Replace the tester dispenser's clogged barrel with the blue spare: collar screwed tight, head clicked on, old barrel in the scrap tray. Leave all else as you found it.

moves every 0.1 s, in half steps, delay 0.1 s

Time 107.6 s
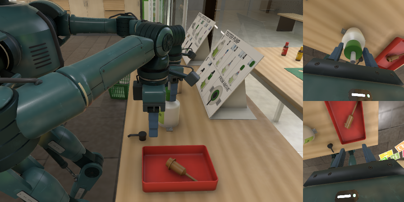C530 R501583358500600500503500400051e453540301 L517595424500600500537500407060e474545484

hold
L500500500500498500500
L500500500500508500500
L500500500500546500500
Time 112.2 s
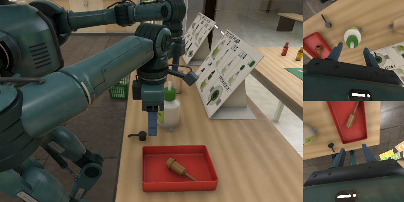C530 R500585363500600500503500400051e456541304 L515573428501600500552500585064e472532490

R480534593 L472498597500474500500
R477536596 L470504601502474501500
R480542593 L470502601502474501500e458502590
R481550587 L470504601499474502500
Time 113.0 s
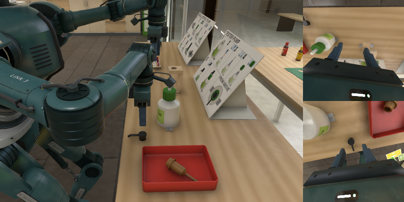C530 R493605396500600500503500400051e470550324 L503573468500600500517500598064e456535523

R501540503e499512502 L473502586500478500500
R500518500e498510499 L479502566500482500500
L487502540502490501500
L496500517502496501500
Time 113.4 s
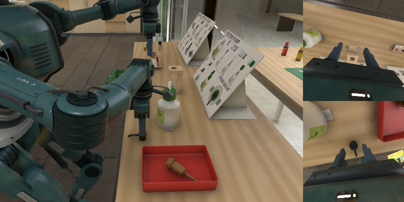C530 R492614398500600500503500400051e470554326 L498574486501600500501500600064e444536535

hold
L500500500
hold
hold
hold
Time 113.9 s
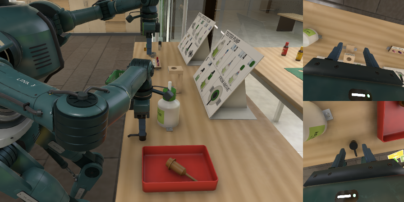C530 R492614398500600500503500400051e470554326 L497574488500600500499500600064e443537536

R501514498
R501530498
R500538500
R499536502
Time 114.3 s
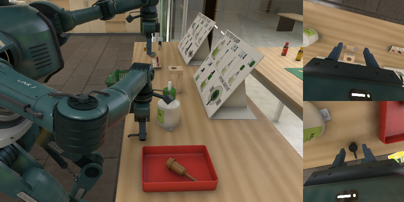C530 R492618398500600500503500400051e470555326 L497574488500600500500500600064e443537536

R500528500
R500520500
R500510500
R500504500
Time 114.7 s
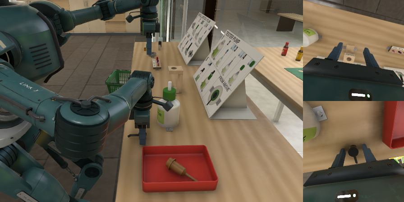C530 R492624398500600500503500400051e470558326 L497574488500600500500500600064e443537536

hold
R500500500500500500466
hold
hold
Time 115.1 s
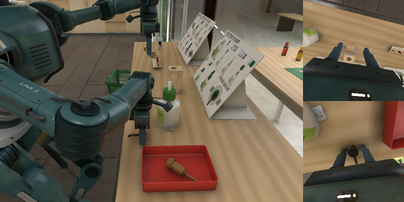C530 R492624398500600500503500400042e470558326 L497574488500600500500500600064e443537536

hold
hold
hold
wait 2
R500472500
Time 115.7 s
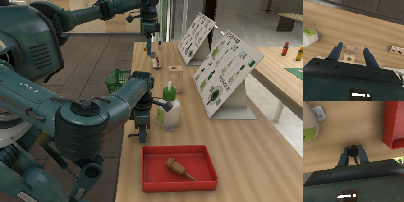C530 R492624398500600500503500400028e470558326 L497574488500600500500500600064e443537536

R502442501
R502416504
R504398505
R509390511
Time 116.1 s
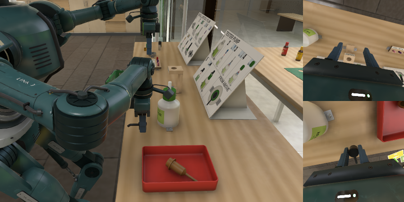C530 R493610398500600500503500400028e470553326 L497574488500600500500500600064e443537536

R515390517
R520394521
R523394526
R533404537
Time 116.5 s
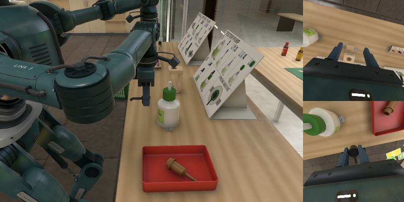C530 R496586402500600500503500400028e473542330 L497574488500600500500500600064e443537536

R545418551
R561444564
R568474574
R563500568501500498500
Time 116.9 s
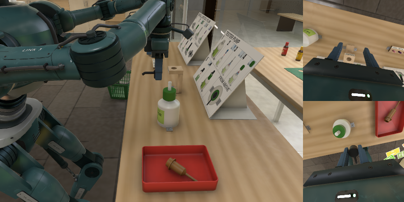C530 R507571414499600499503500400028e477533344 L497574488500600501500499600064e443536536

R550518554
R532534532
R515542513
R506528502
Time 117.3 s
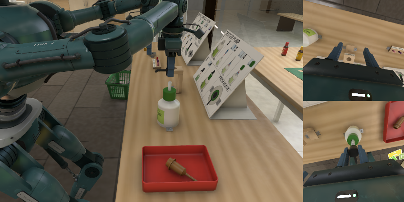C530 R516577424500600500503500400028e478534360 L497574489500600500500500600064e443537536

hold
R500502500
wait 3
R497504501
R494508501
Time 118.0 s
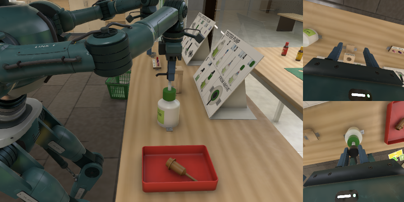C530 R517578424500600500503500400028e478535359 L497574488500600500500500600064e443537536

R497514501
R500516500
R500518500
R500518500
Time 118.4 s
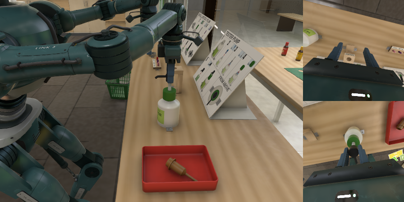C530 R516580424500600500503500400028e478536359 L497574488500600500500500600064e443537536

R500518500
R500522500
R498524499
R498526499
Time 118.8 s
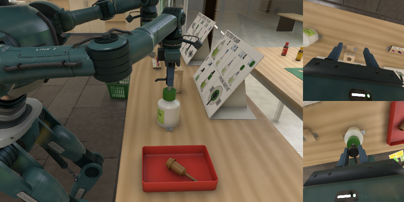C530 R516583424500600500503500400028e479538359 L497574488500600500500500600064e443536536

hold
hold
R498506499
R498498499
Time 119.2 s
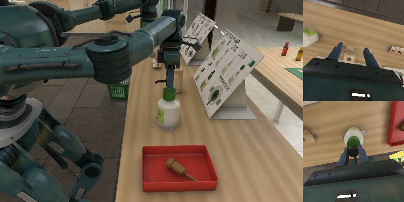C530 R516585424501600500503500400028e479538359 L497574488500600500500500600064e443537536

hold
R500498500
R500498500
hold
R500498500500500500527
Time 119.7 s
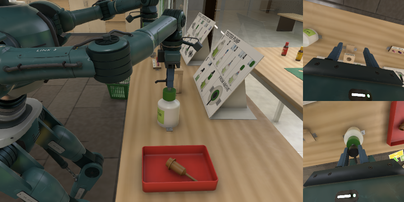C530 R516584424500600500503500400028e479538359 L497574488500600500500500600064e443537536

hold
hold
hold
hold
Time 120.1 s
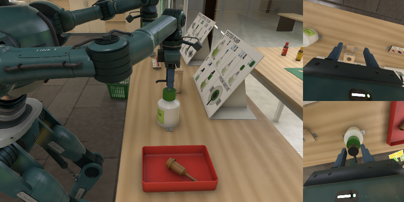C530 R516584424500600500503500400047e479538359 L497574488500600500500500600064e443536536

hold
R500496500
R500476500
R498454499
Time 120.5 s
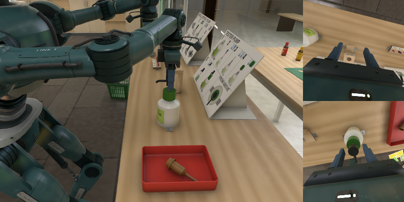C530 R516584424500600500503500400055e479538359 L497574488500600500500500600064e443537536

R488438496
R474434492
R446452483
R421474474e494478445
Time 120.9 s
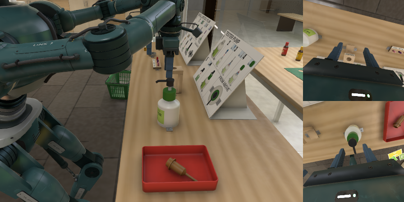C530 R513572423500600500503500400055e478532358 L497574488500600500500500600064e443537536

R411486470e489468439
R414488473
R431492477
R453494484
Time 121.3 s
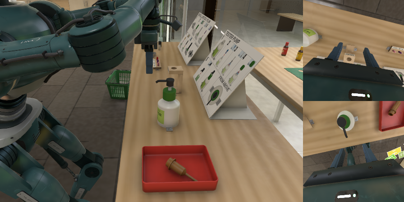C530 R494567417501600500503500400055e475526344 L497574488500600500500500600064e443536536

R476498493
hold
hold
R500500500
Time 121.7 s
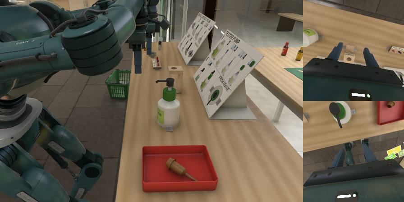C530 R489566415500600500503500400055e475526342 L497574489500600500500500600064e443536536

hold
hold
hold
hold
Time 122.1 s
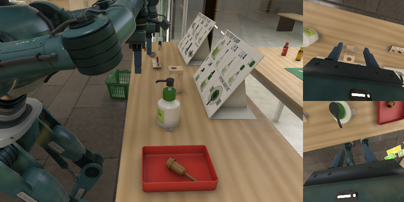C530 R489566415500600500503500400055e475526342 L497574488500600500500500600064e443536536

hold
hold
hold
hold
